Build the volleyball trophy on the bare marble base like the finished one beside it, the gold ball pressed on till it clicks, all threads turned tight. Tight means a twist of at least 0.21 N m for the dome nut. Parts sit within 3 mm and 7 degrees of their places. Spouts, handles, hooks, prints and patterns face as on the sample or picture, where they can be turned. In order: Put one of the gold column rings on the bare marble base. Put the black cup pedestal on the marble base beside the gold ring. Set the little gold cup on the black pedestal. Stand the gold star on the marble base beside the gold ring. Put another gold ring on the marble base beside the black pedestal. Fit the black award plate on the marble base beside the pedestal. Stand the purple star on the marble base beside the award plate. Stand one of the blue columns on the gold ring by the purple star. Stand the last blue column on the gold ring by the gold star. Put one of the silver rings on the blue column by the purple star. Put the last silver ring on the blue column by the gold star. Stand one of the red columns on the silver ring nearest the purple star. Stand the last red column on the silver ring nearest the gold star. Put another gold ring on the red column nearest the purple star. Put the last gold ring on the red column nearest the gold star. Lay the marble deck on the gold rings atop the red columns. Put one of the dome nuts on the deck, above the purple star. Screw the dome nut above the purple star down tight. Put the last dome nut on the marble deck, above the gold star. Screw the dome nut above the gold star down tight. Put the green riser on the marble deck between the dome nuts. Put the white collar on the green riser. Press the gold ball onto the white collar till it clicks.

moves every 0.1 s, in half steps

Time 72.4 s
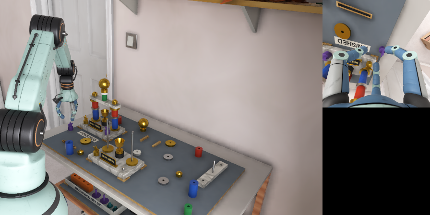C524 R394660569500600499433501574047t500468647i527516647m473516647e403543499

R480524559502472500500
R489530540502482500500
R496522518502490500500
R499508504
hold
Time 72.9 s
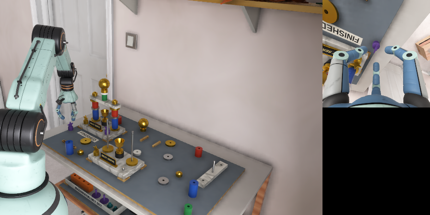C524 R391665576500600499424500565047t500468647i527516647m473516647e401553506

R500500500
hold
R500512500
R500528500
R502548500
R502562500t500504500i497498500m503498500
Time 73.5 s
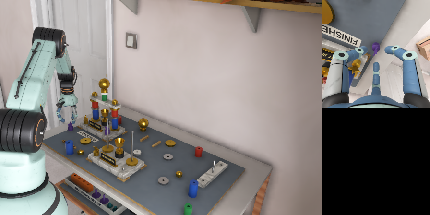C524 R391671576500600499425500566047t500468647i527516647m473516647e401556508

R500556500t500505500i496498500m504498500
R500542500t500505500i496498500m504498500
R500524500t500505500i496498500m504498500
Rt500505500i496498500m504497500
Rt500505500i496498500m504497500
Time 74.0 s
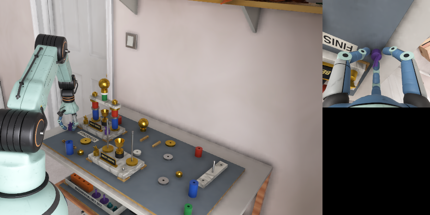C524 R392680576500600500425500566034t500476647i522513647m478513647e401562511

Rt500505500i496497500m504497500
Rt500505500i496497500m505498500
Rt500505500i496497500m505498500
Rt500505500i496498500m505498500
Rt500502498i497498498m503498498
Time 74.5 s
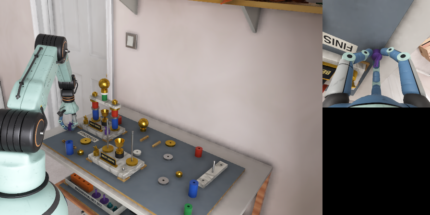C524 R391680576500600500425500566023t500482647i518510647m483510647e401561510

Rt500507496i490495495m509494495
R500484498500502498500t500511494i484491491m515491491
R499462494500506498500t500513494i484491491m516491491
R504450466500516500500i485492492
R513446435500526500500
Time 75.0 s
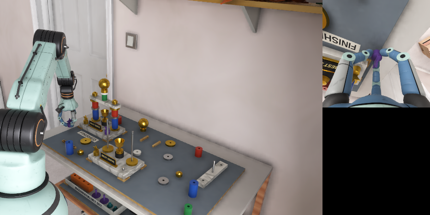C524 R392673573501600500429500570019t500484646i516509646m484509646e401555507

R526452416500534500500
R538466406500536502500
R548476407498538501500
R551480411498538500500
R558482411498538500500
